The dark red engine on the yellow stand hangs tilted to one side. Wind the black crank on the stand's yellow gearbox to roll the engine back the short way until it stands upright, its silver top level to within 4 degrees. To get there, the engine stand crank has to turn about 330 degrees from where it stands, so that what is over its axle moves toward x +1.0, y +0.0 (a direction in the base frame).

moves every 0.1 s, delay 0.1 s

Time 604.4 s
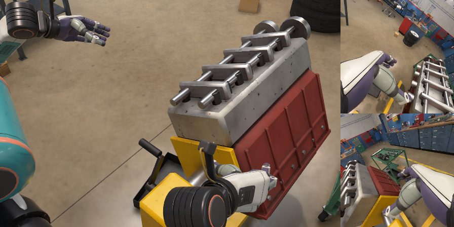C545 R531635350499557582599513493093t515490622i521603619m504605623r487605619l472601598e510666256 L449626458590543490502473404093t515510622i521397619m504395623r487394619l472399598e348655452

hold
R500499500
R500497500
R499495499e500498502 Le497498499
R499494499e500497503
R499492500e500494501 L499500499e494495497
R500490500e500491501 Le493495497
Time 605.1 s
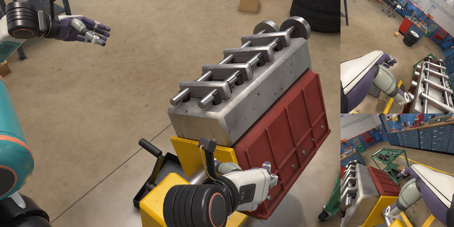C545 R530634350499557582599513493093t515490622i521603619m504605623r487605619l472601598e510665257 L449626458590543490502473404093t515510622i521397619m504395623r487394619l472399598e347654452

R500487499e500489500 Le493493496
R499486499e499488500 Le492493496
R499485500e499486500 Le491491495
R500484500e499484500 Le490490495
R500482500e499483500 Le490489495
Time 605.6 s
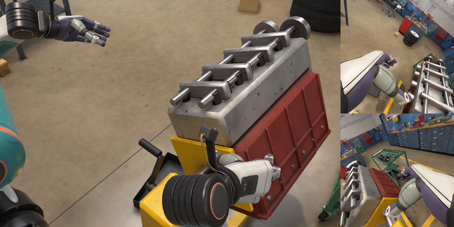C545 R530627350499557582599513493093t515490622i521603619m504605623r487605619l472601598e510658257 L449626458590543490502473404093t515510622i521397619m504395623r487394619l472399598e343650450

R500481500e499482500 Le490488494
R500480500e499481500 Le490487494
R500479499e499480500 Le489486494
R500478499e499479500 Le489485494
R499478500e499478500 Le490485494
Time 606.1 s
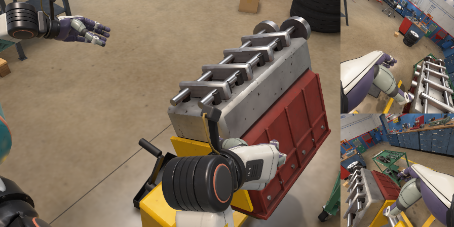C545 R530616350499557582599513493093t515490622i521603619m504605623r487605619l472601598e510647257 L449626458590543490502473404093t515510622i521397619m504395623r487394619l472399598e338643446

R499478500e500478500 Le491485494
R500477500e500478499 Le491486494
R500477500e500478500 Le492485494
R500478500e500479500 Le492484494
R500478500e500479500 Le493484495
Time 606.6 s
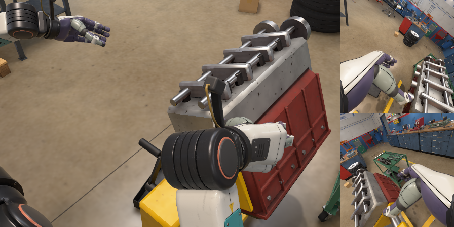C545 R530604350499557582599513493093t515490622i521603619m504605623r487605619l472601598e510635257 L449626458590543490502473404093t515510622i521397619m504395623r487394619l472399598e333635443

R500479500e500479500 Le494485495
R500479500e500481500 Le494486495
R500480499e499482501 Le494486495
R499481499e499484501 Le495485495
R499483500e499485501 Le495485496
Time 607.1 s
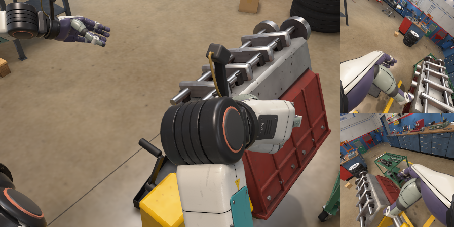C545 R531592350499557582599513493093t515490622i521603619m504605623r487605619l472601598e510623257 L449626458590543490502473404093t515510622i521397619m504395623r487394619l472399598e329627440

R500485500e500486501 Le496488496
R500486500e500487501 Le497490497
R500487500e500488501 L500498500e498491497
R500488500e500490501 Le498493498
R499491500e501493502
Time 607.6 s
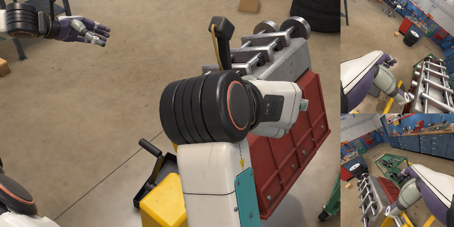C545 R531584350499557582599513493093t515490622i521603619m504605623r487605619l472601598e510616258 L449626458590543490502473404093t515510622i521397619m504395623r487394619l472399598e327620438

R499493500e501494501 Le499495499
R500494500e500495500
R500496499e500497500
Re500500501
hold
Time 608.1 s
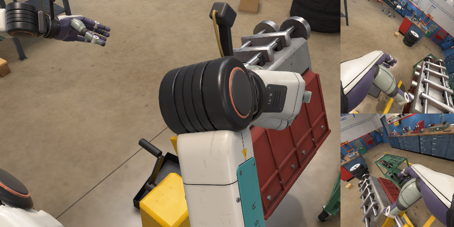C545 R530581350499557582599513493093t515490622i521603619m504605623r487605619l472601598e510613258 L449626458590543490502474404093t515510622i521397619m504395623r487394619l472399598e327618438

hold
hold
L501502497502501501500t500499500m500501500r500501500
R500499500 L503506494504503501500i500501501m500502500r500502500l500501501
L505510490507505502500t500497501m500501500r500502500
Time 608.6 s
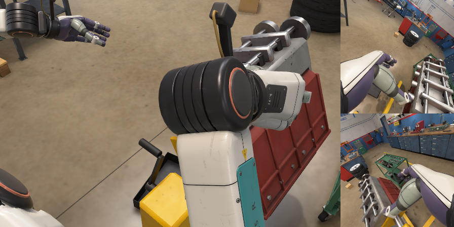C545 R530581350499557582599513493093t515490622i521603619m504605623r487605619l472601598e510613258 L449626457589544490502475403093t515509622i521397619m504395623r487395619l472398598e327618438

L507512487509506504500t500489502i500505502m500503501r500504500l500503502
L508515483511507505500t500498500i500502501m500503500r500503500l500502501
L509517480512509505500t500498500i500502501m500501500r500504500l500503502
L509517478513509506500t500488501i500507502m500504500
L509516476513509506500t500501499i500503501m500501500r500502500
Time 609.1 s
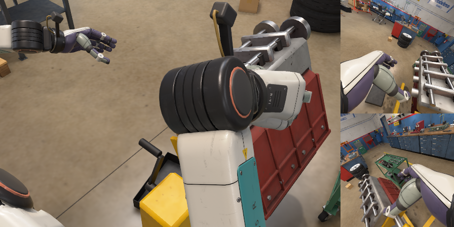C545 R531581350499557582599513493093t515490622i521603619m504605623r487605619l472601598e510613258 L453634450584552488490492401090t515504623i521400620m504399623r488400620l472402600e330623437

L509516476513510506500t500501499i500503501m500504500r500503500l500502501
L508516476513510506500t500502498i500502500m500504499r500504500l500503501
L507516476513509507500r500504500l500503501
L507516475513509507500t500497500i500503501m500505500r500504500
L507515475513510507500t500496500i500503501m500505500r500503500l500499500e511508500
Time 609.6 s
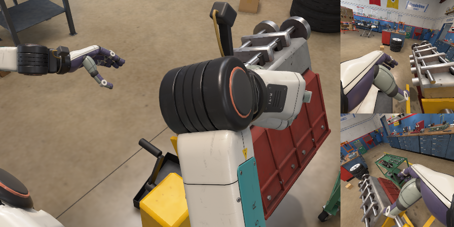C545 R531580350499557582599513493093t515490622i521603619m504605623r487605619l472601598e510613258 L457644436575565488473515405080t515500622i521406622m504404623r488405620l472406602e335630436

L507515475513510507500t500494501i500508502m500502501r500505500l501501501e512508500
L507515476513509507500t500501500i500504501m500501500r500501500l500496498e513510499
L506516476513509507500t500499500i500503500m500504500r500503500l500498499
L506515475512510508500t500498500i500501500r500504500l500501501
L506515475512509508500t500496500i500503500m500505500l500506503
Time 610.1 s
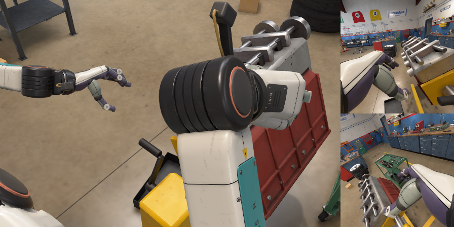C545 R531580350499557582599513493093t515490622i521603619m504605623r487605619l472601598e510613258 L461653423564577494453533418071t515497622i521413623m504409623r488410620l472404601e341635435

L506515476513509508500t500496500i500503500m500505500r500504500l500508503
L506516475513509508500t500496500i500504500m500505500r500505500l501509503
L506515475512509508500i500503500m500505500l501507502
L505515477511509508500t500497500i500503500m500504500r500504500l500502501e518507499
L504512481510507507500t500497500l500501500e516504500
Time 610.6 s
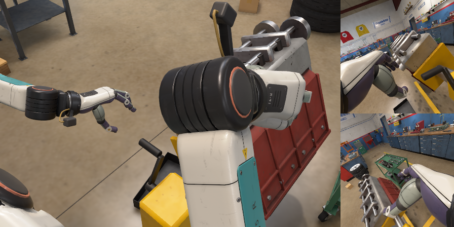C545 R531580350499557582599513493093t515490622i521603619m504605623r487605619l472601598e510613258 L463662410551586504435542437059t515491622i521418623m504417623r488417620l472415605e351642433

L503509487507505505500t500496500l500502501e512504499
L501504493503503502500t500496500
Lt500493499i500505500m500503500
L499499499500500500500t500500499i500501500m500501500l500499500
L500500500t500499500i500501500m500501500l500501500
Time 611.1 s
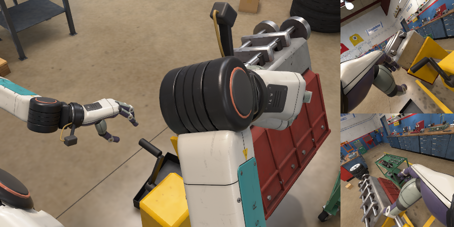C545 R531580350499557582599513493093t515490622i521603619m504605623r487605619l472601598e510613258 L465666404545589510427543447049t515485622i521421623m504420623r488419620l472417606e356643432

L501501500t500502500i500498500m500499500l500501500
L505504498
L510508496
L516513494
L521517493
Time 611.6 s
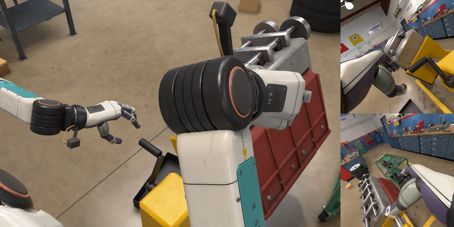C545 R530580350499557582599513493093t515490622i521603619m504605623r487605619l472601598e510613258 L467669403545589510427543447050t515485622i521420623m504420623r488419620l472418606e358645431

L522520493
L522520492e520510491
L522520492
L522519493
L518517493
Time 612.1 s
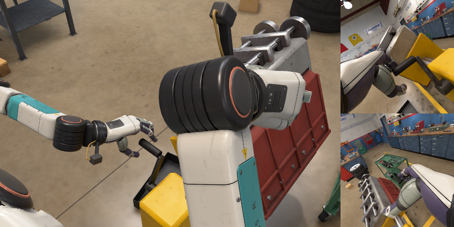C545 R531580350499557582599513493093t515490622i521603619m504605623r487605619l472601598e510613258 L479679399545589510427543447050t515485622i521420623m504420623r488419620l472418606e369652426

L514514495
L511511496
L508507497
L504503499
hold
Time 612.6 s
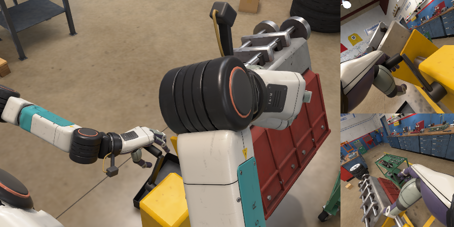C545 R531580350499557582599513493093t515490622i521603619m504605623r487605619l472601598e510613258 L487687397545589510427543447050t515485622i521420623m504420623r488419620l472418606e375655421

hold
hold
hold
Lt504498501i500496500m500499500
Lt527485500i501485498m500488501r499496500l500499500
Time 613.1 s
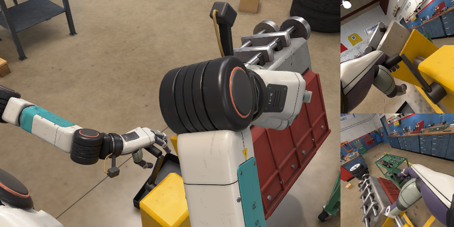C545 R531580350499557582599513493093t515490622i521603619m504605623r487605619l472601598e510613258 L487687397545589510427543447050t515485622i521420623m504420623r488419620l472418606e375656421

Lt548462489i503459486m500465498r498478498l497491498
Lt547442471i505453478m500447486r497460490l494482493
Lt521434458i504462476m500452480r496451478l490469481
Lt496443459m500467478r497467481l491472479
Lt487465471
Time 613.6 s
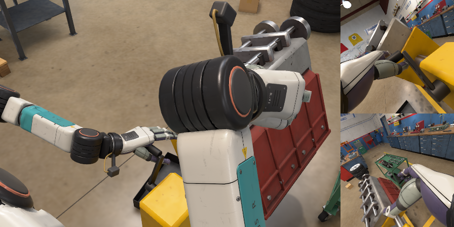C545 R530580351499557582599513493093t515490622i521603619m504605623r487605619l472601598e510613258 L486689398544589511427543447047t567431603i525370603m504367612r484379610l466398598e374655421

L505491492t491471475i500504503m500495495
Lt496480484i499537520m500518514r500506505l500500499
Lt489490493i496582510m501572523r502545520l502519515
Lt478501500i494592476m501606491r506591503l510559518
Lt471507503i494563458m501590462r508595466l517580493
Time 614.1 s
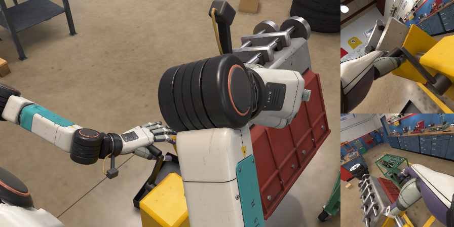C545 R530580351499557582599513493093t515490622i521603619m504605623r487605619l472601598e510613258 L485689399542590514424543451018t564426600i525405617m504380619r483378609l461386588e375655422

Lt478506502i497524466m501546454r508559456l516565471
Lt489504500r503519468l513531465
Lt496503499i500501495m500503489r500504486l506507484
Lt499503499r500501496l501501495
L502501501r500501497l501500496
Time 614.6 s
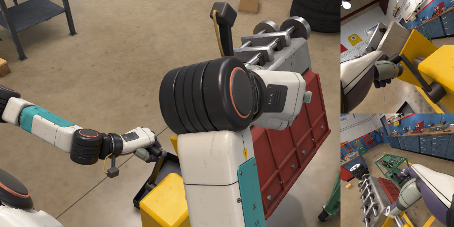C545 R530580350499557582599513493093t515490622i521603619m504605623r487605619l472601598e510613258 L487687397545589510427543448000t534432602i519468574m506471576r491473573l480471569e375655421

L504503504501500499500m500500499r500501497l502500496
L507506509503500497500
L510511512504500496500r500500498l501500498e503500499
L512517514505500496500r500500499
L516528520505499497500t498499500
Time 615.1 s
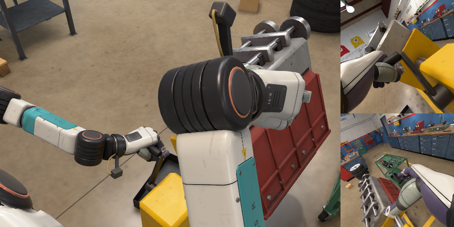C545 R530580350499557582599512493093t515490622i521603619m504605623r487605619l472601598e510613258 L490688399549586513429549450000t536435601i519468574m505471574r492474569l481471565e376656420

L517541521504499498500i501500500
L514552517503500497500i500500501e506512484
R502500501 L506560509e505515479
L497562499500499498500t498499499e502518475
L488559488498499499500
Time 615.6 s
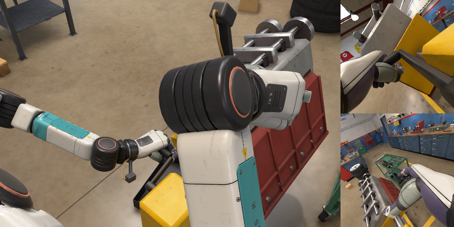C545 R531580350499557582599513493093t515490622i521603619m504605623r487605619l472601598e510613258 L497703408552584518430554453000t535435602i518468574m505471574r492474569l481471564e380658417

R499500500 L482555479497499501500t499500499l501500500
L475551472496499502500
L470544465494499503500t500501500i500499500e487515479
R499498498 L465536460492499505500i501500500e484512483
L462527455491499507500t499500500e480510486
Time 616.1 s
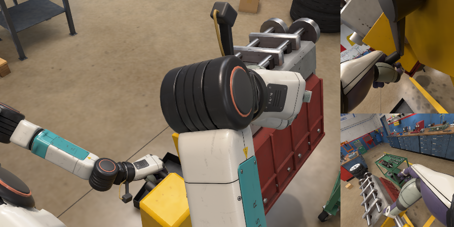C545 R531581351499557582599513493093t515490622i521603619m504605623r487605619l472601598e510613258 L490726400544589509426542448000t535435600i518468575m505471574r492474569l481471564e378664409

L459515452491499507500i501501498e477509489
L458503450491499506500t499500501e475507491
L460491451492500506500t499500501i500503496e476504495
L462482453492501506500e478502497
L466470457493501504500i500504495e480500500
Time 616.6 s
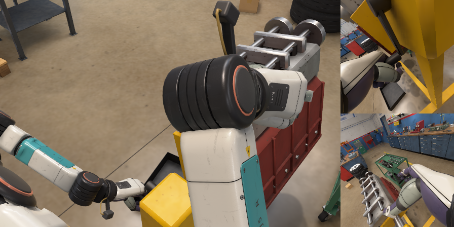C545 R531581351499557582599513493093t515490622i521603619m504605623r487605619l472601598e510613258 L472734381525596489421514440000t536435601i520466576m505471574r492474569l481471564e370665408

L471460462494501503500i500504495
L478452470496501501500i500504493
L486446479499501499500i500503494
L495443489501501497500i500503493e501495508
L503440498i500503492e507493512
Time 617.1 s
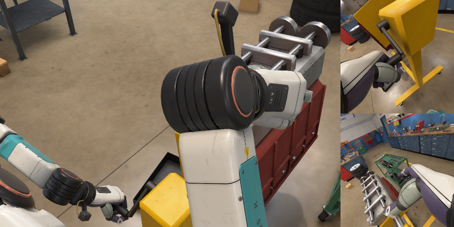C545 R531580350499557582599513493093t515490622i521603619m504605623r487605619l472601598e510613258 L457719365512596476421495439000t536436602i520468577m505471574r492474569l481471564e363665409

R498500499 L512439509505501493500i500502491e512492513
L520442519507500492500i500501490e516490515
L527448527508500491500i500500490
L533454535509500490500i500499490
R501500502 L532463535509500491500
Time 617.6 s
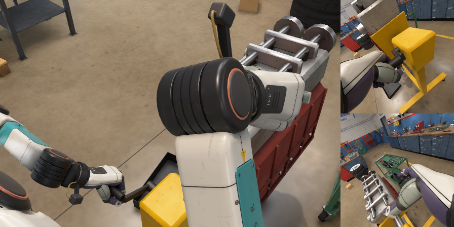C545 R530580350499557582599513493093t515490622i521603619m504605623r487605619l472601598e510613258 L462696369521596484420507440000t536437602i519470577m505471575r492474570l481471564e368661414

L532472537509499492500t498497499i501499489e516486516
L532482537508499494500t498493497i501498489r500500497e514487516
L529490536507499495500t497491496m500500499r500500498e511490512
R503502503 L524496531505500497500t497490496i501498491
L519502526503499500500t497491496i501498492
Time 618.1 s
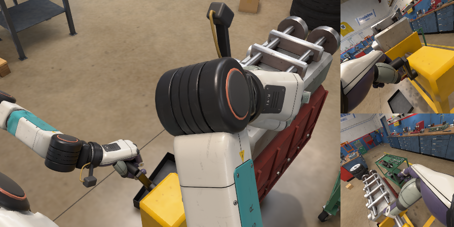C545 R530580349499557582599512493093t515490622i521603619m504605623r487605619l472601598e510613258 L474684381537593499423530443000t536441605i519470574m505471574r492474569l481471564e373657419

L515505521501499501500
L511505516t496492496i501499492
Lt496493496i500500496
Lt496493496i500501499
Li500501500
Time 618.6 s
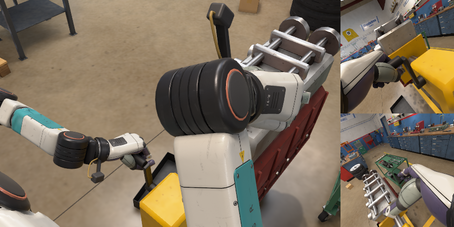C545 R530580349499557582599512493093t515490622i521603619m504605623r487605619l472601598e510613258 L479683387542591504425537446000t535436603i519467573m505471574r492474569l481471564e374656420

Lt500501501i501501502m500500501
Lt498514510i501495523m500497510r499499504l501500501
Lt494534519i503473543m499476538r498491529l500499513
Lt489554517i504443543m499449547r496466549l495478536
Lt485548510i502442523m499432534r497433543l490446538
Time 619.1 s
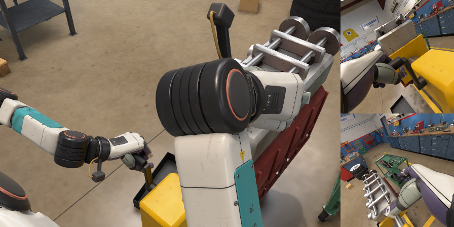C545 R530580349499557582599512493093t515490622i521603619m504605623r487605619l472601598e510613258 L480683387541591504425537445000t535453614i520462599m506466590r491473579l481471568e374656420

Lt490531502i499461503m499455512r498437521l491435519
Lt492523497i499482497m500479501r500458502l497454500
Lt490517496i499490497m500488498r500481497l500480494
L501503507t488513496r500491498l501492496
L499500508m500494499l500494497
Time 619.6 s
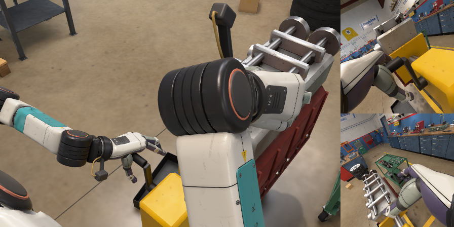C545 R530580350499557582599513493093t515490622i521603619m504605623r487605619l472601598e510613258 L480684388540592504425535445093t520512622i521400620m504401624r488399621l472404601e375656420

L496495509t493501499
L491489512t496499500
L486482515t497498500
L482478520t499497501e483482520
L479477525t501496501e477478523
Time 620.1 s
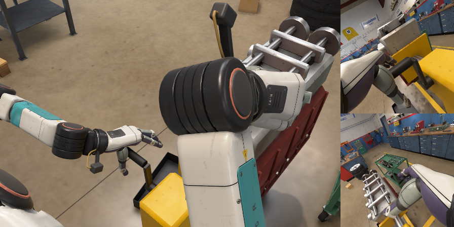C545 R531581350499557582599513493093t515490622i521603619m504605623r487605619l472601598e510613258 L477679392540592504425535444093t510516620i521397619m504395623r488394619l472398598e371654423

R500499500 L477477529t503495502e472476522
L477479532t504496502e469474520
L479483532t504497501e470474517
L483487528
L487490522
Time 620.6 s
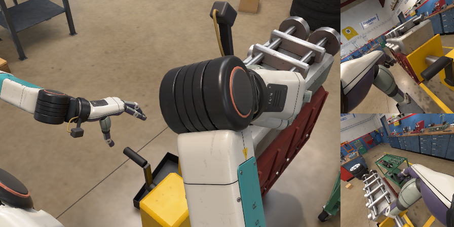C545 R531580350499557582599513493093t515490622i521603619m504605623r487605619l472601598e510613258 L465668408539592503424534445093t514510622i521397619m504395623r488394619l472398598e356640435

L491493517
L494496511
hold
hold
hold
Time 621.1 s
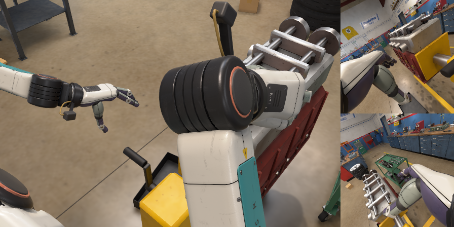C545 R531580350499557582599513493093t515490622i521603619m504605623r487605619l472601598e510613258 L461664416539592503424534445093t515509622i521397619m504395623r488394619l472398598e348634438

hold
hold
hold
L500499500
hold
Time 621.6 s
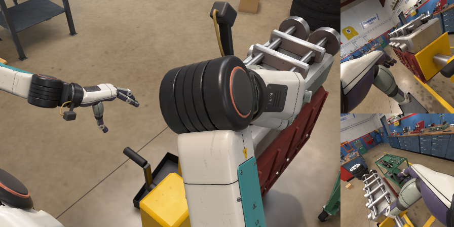C545 R531580350499557582599513493093t515490622i521603619m504605623r487605619l472601598e510613258 L461665416539592503424534445093t515509622i521397619m504395623r488394619l472398598e348634437

hold
hold
hold
hold
hold
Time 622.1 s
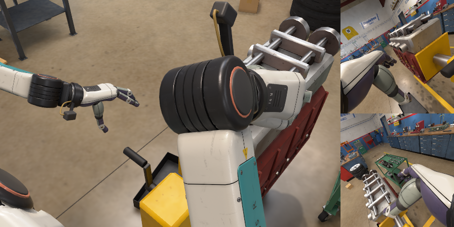C545 R531580350499557582599513493093t515490622i521603619m504605623r487605619l472601598e510613258 L461664416539592503424534445093t515509622i521397619m504395623r488394619l472398598e348634438

hold
hold
hold
hold
hold
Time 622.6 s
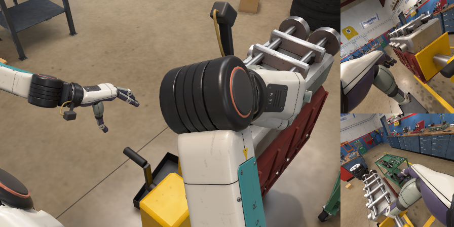C545 R531580350499557582599513493093t515490622i521603619m504605623r487605619l472601598e510613258 L461664416539592503424534445093t515509622i521397619m504395623r488394619l472398598e348634438

done
